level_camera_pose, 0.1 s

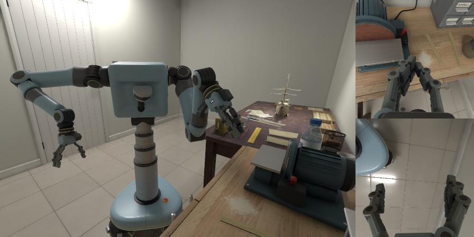R -522 436 706, 8 98 -18, -47 -12 -87, 104. L 184 184 464, 39 69 -61, -77 -12 -62, 0. Camera 1153, 0 28 96, 100 -1 0
R370609426508598482453488413104 L546546366539569439423488438000

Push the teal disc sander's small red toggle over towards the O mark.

R370609427508598482453488413104 L547544359550571450432496427000
